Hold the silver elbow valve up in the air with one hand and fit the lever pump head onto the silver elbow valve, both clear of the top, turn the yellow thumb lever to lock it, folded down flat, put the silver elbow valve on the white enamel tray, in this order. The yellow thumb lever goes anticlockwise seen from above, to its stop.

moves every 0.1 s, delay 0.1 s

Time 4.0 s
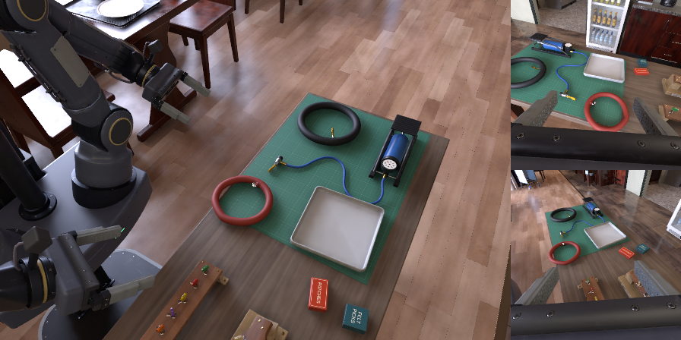C548 R451641328570546554563496422110e344574312 L464655441584545470468497405110e397571408

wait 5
Re498501496
hold
hold
R499499501
Re498502497 L499499501
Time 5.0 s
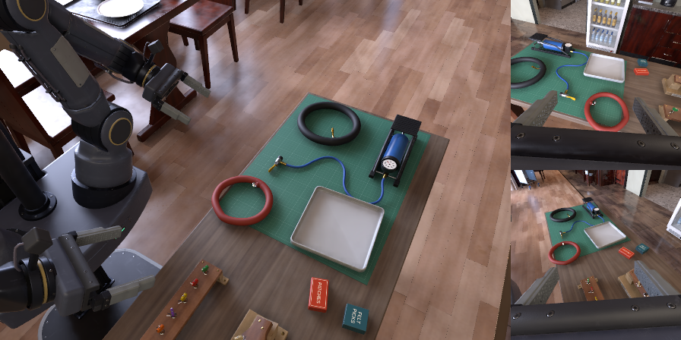C548 R451641328570546554563496422110e344575311 L464655441584545470468497405110e397571409

hold
hold
R502503508500500500460e500503492
R506509516500501500460e504504487
R510516525500502501460
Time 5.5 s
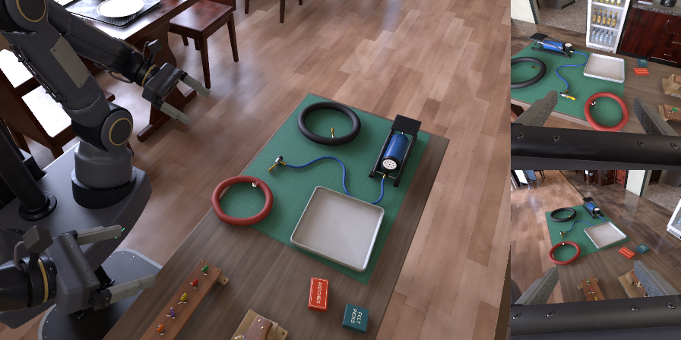C548 R452642330570546554562496422110e344576307 L464655441584545470468497405110e397571408

R514521537499501502500
R516524541499501502460
R517525542499502501460e538522458
R516525540499502501460e545536448
R514525538499502502461e554550444
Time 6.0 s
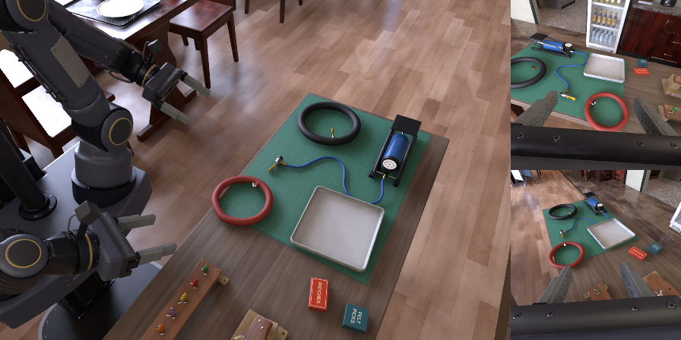C548 R460654349571548552560497420056e361586288 L464655441584545470468497405110e397571408

R514524539499502502500e565559452
R516522539500502501500e570555473
R517525543500502502500e572549492
R516525542499502502500e567540509
R515525541499502501500e561534519 L499500501
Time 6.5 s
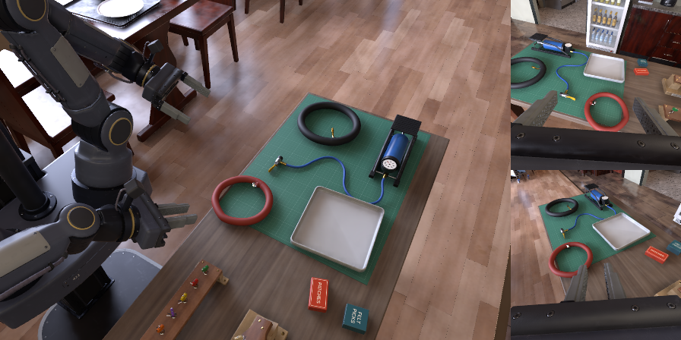C548 R468667370571551549558499418024e397613277 L465655441584546470468497405110e397572408

R516525542499502501500e558531527
R516525542499502502500
R516526542499502502500
R516526542500502501500
R515525541500502501500
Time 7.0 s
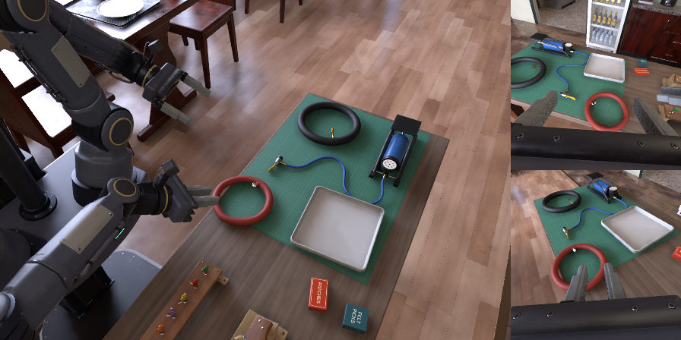C548 R477681392571554545555499416024e423628294 L465655441584546470468497405110e397571408

R515525541499502502500
R516525541499502502500
R516526539
R515526534500501501500
R515527525
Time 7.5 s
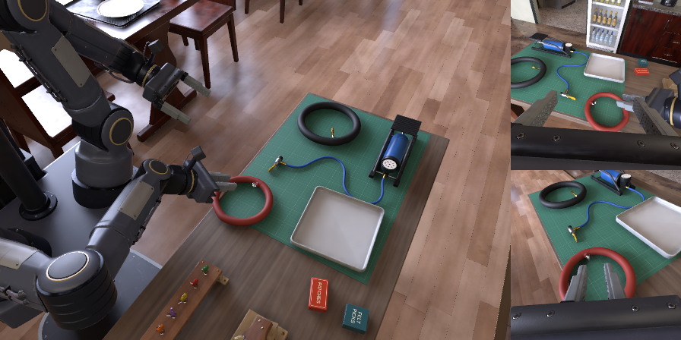C548 R486695414570557543552500414024e436640317 L465655441584546470468497405110e397571408

R514528517500501500500
R512524510
R508517506500500500500
R504508502
hold
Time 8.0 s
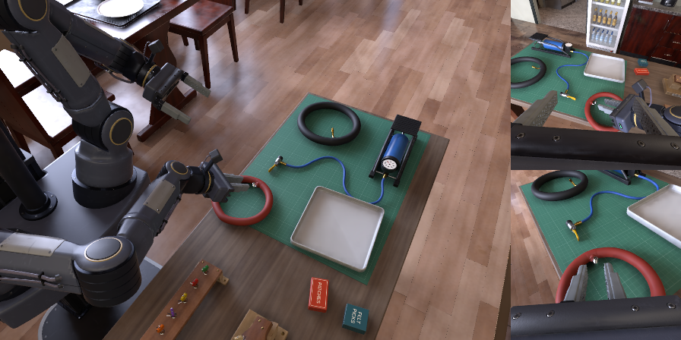C548 R493708421570558542551500414024e439648324 L465655441584546470468497405110e397571408

hold
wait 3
R498498499
hold
hold
hold
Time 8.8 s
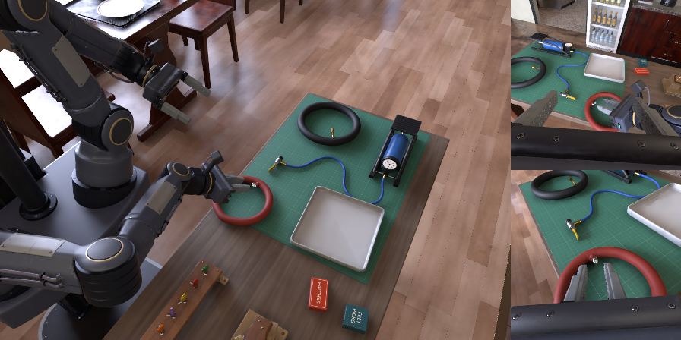C548 R493708421570557542551500414024e439648324 L465655441584546470468497405110e397571408

R500501501500497500500 L504503501501501501500
R501503501500494500500 L510507502502501503500
R504507501500491500500 L514510502502501504500
R505509502500488500500 L515511503502502504500
R505511502500485500500 L516511503502502505500
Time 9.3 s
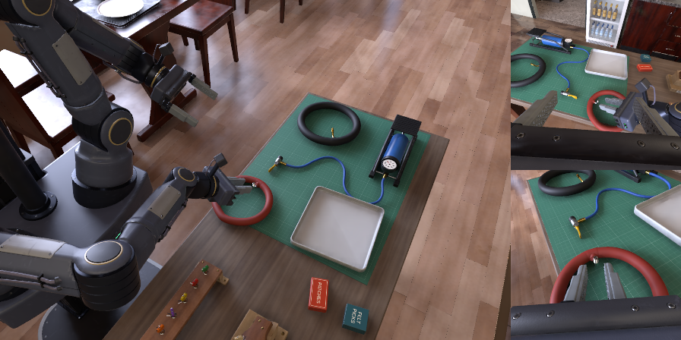C548 R494711422564558550562500421024e439648322 L471659442580551469466497406110e400570416

R505510502500485500500 L516511504503501505500
R504510502500488500500 L516511503503501505500
R504508504501491499500 L516512504503502505500
R503506504 L516512504503502504500
R503505504500499500500 L516511503503502504500
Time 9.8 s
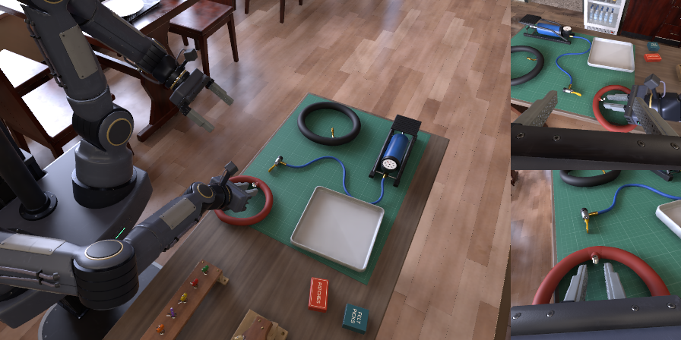C548 R498716424554557562575500434024e439647323 L480666445574560469463499407110e405569427

R502504503 L513509503502501504500
R501503502 L511508503502501504500
L506504501
hold
hold
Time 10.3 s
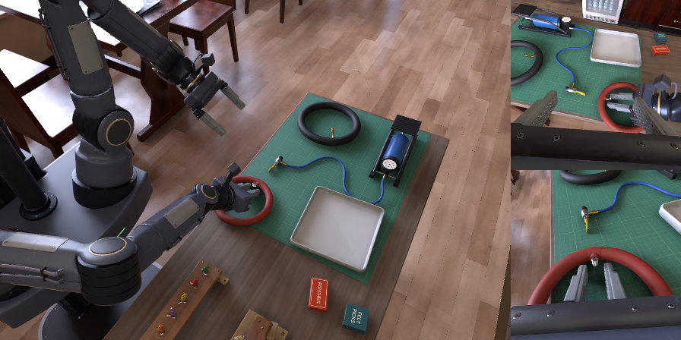C548 R498717425554557562575500434024e439648324 L486670446570564470461499408110e408569432

R499499500500500500476
hold
hold
hold
hold
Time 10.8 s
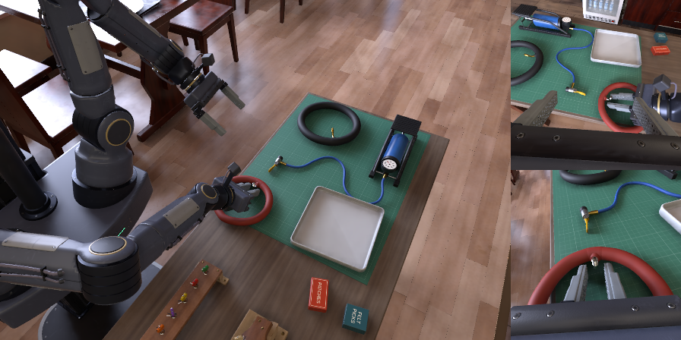C548 R498717425554557562575500434014e439648325 L485669446570564470461499408110e408569432

hold
hold
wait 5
L497499500
hold
hold
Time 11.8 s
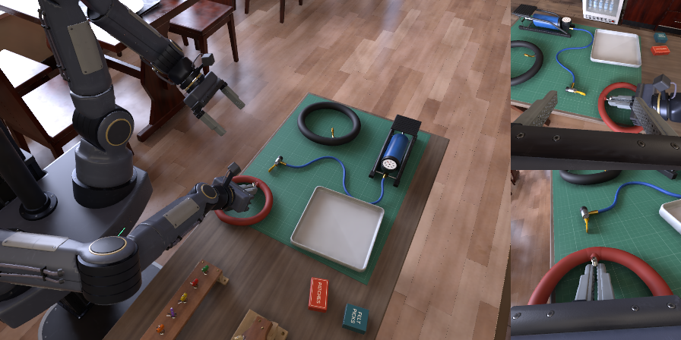C548 R498717425554557562575500434005e439648325 L485669446570564470461499408110e408569432

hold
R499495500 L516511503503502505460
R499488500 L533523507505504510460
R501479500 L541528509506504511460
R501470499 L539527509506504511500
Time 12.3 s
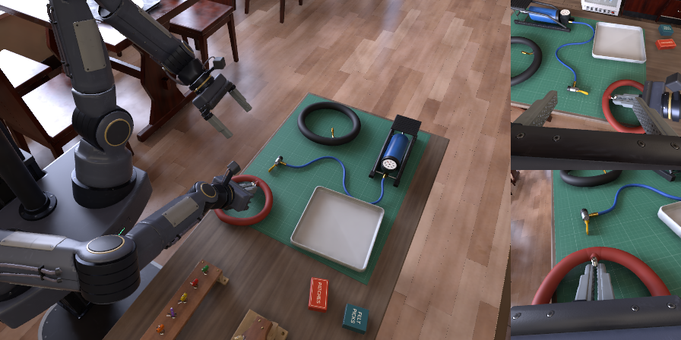C548 R498714425554557562575500434005e439643325 L494676448563572470458499409103e418572445

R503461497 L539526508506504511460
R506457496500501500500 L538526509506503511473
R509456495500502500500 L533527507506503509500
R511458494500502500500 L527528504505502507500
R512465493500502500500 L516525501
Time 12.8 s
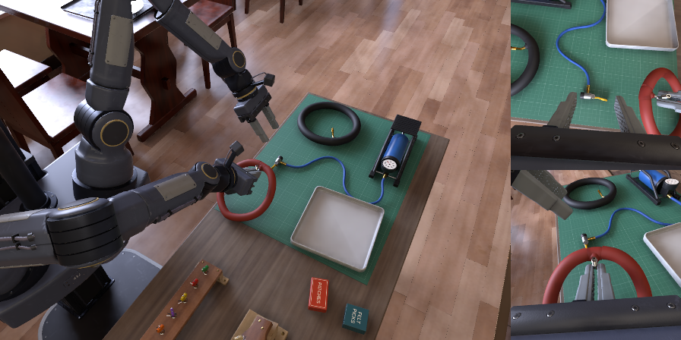C548 R502694423555558561574500433005e431616334 L514691452546585474451499413055e438583460

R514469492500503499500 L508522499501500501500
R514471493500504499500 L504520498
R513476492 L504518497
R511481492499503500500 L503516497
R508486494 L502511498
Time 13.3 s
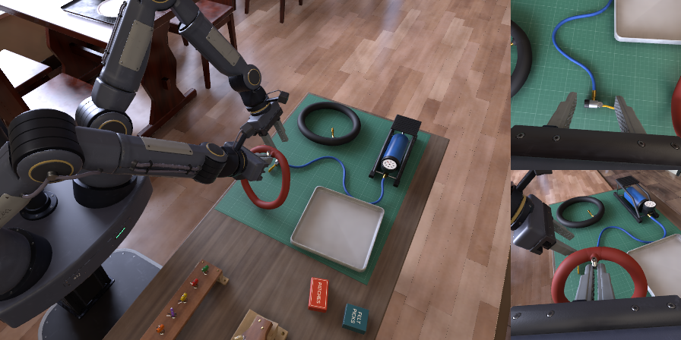C548 R510679419558557558571500430005e419600355 L519703452544587475451500413055e447590465

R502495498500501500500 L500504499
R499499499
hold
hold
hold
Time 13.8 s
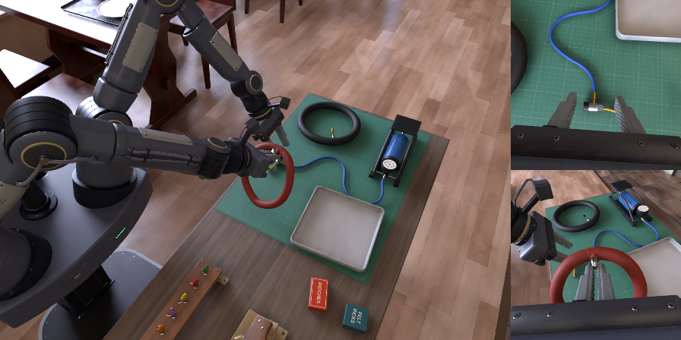C548 R512676419559557557570500428005e418599356 L520705451544587475451500413055e447591465

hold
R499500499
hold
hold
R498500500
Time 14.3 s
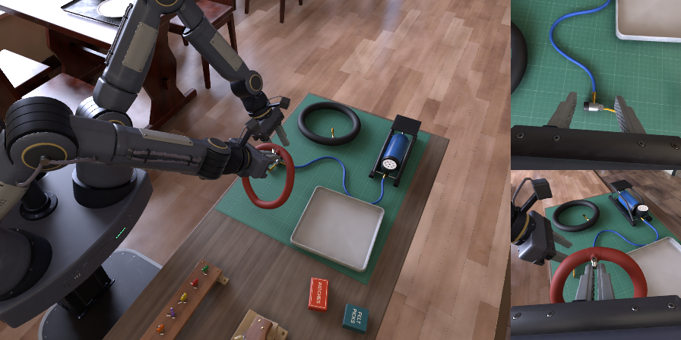C548 R512677418559557557570500428005e419600356 L520705451544587475451500413055e447591465

hold
hold
hold
hold
hold
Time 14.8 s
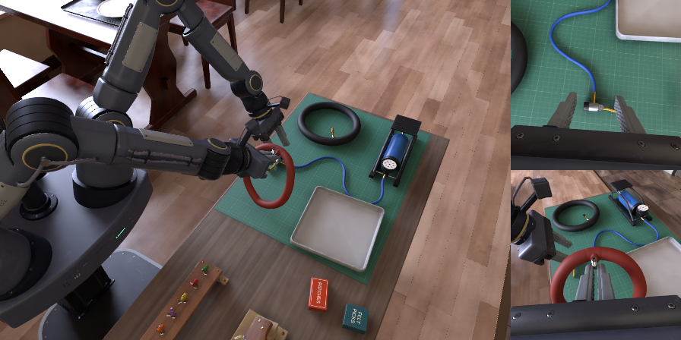C548 R512677418559557557570500428005e419600356 L520705451544587475451500413055e447591465

hold
L500503500500500500476
L501508499
L502514498500499500500
L503517498
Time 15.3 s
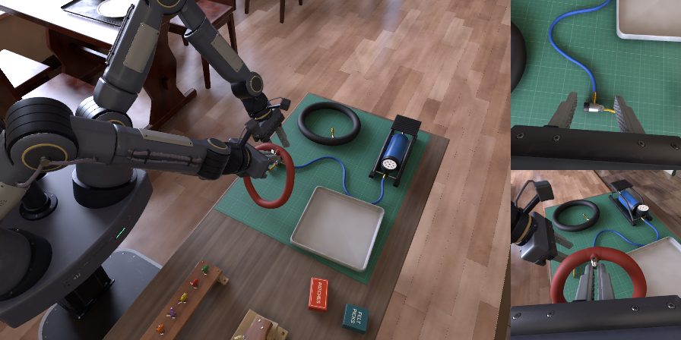C548 R512677419559557557570500428005e419600356 L520708451544587476451500413039e450594467

L504517498501499500500
L503515498
L503512497
L502509498
L502506498
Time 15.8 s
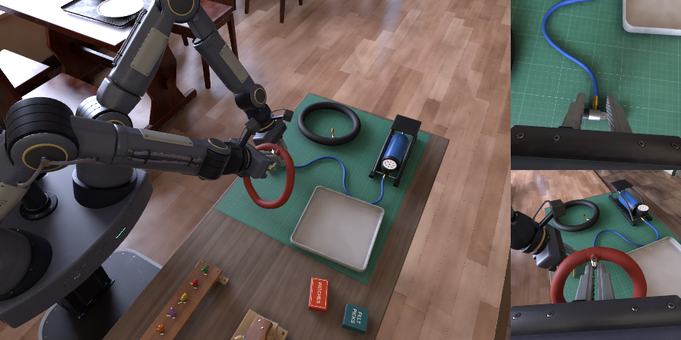C548 R512677419559557557570500428005e419600356 L523716450544587477453500412031e455600469

L501503498
hold
hold
L499499500500499499469
hold
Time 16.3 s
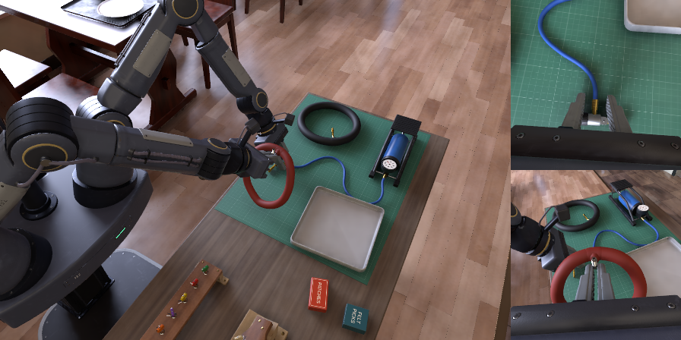C548 R512677419559557557570500428005e419600356 L523718450544587477453500412031e456601470

L499499500500500500500
hold
hold
hold
hold
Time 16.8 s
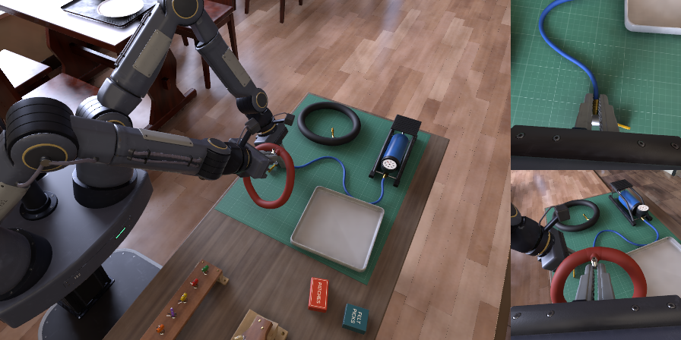C548 R512677419559557557570500428005e419600356 L523718450544587477453500412008e456601470

hold
L498492500498499500500
L498484499496498500500
L499474500493497500500e485489502
L499465501489496500500
L499459501485495501500
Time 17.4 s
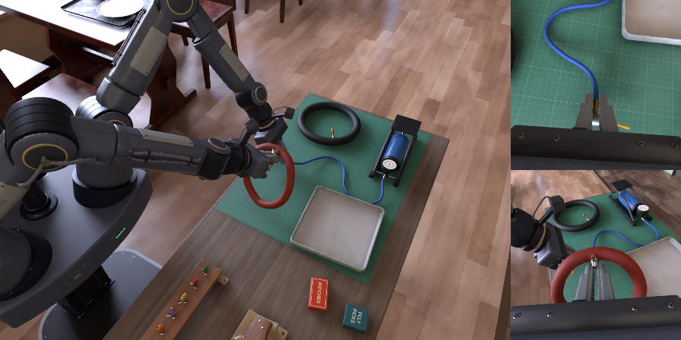C548 R512677418559557557570500428005e419600356 L523710450545585472456493410008e450596470

L500455501482494501500
L500455502482493501500
L500455503482493500500
L500455502482494500500
L501455503482494500500
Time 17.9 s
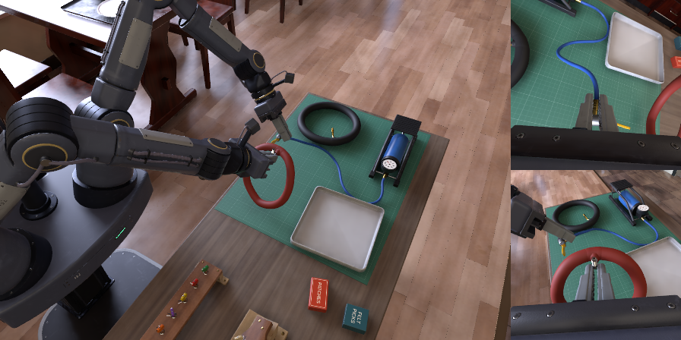C548 R512677419559557557570500428005e419600356 L524687451548573452467464413008e439588468

L500455503482493501500
L500454503481493501500
R500498501 L500456502481493500500
R501499503 L501460501482493500500
R503499505 L501471497482493501500e495500504
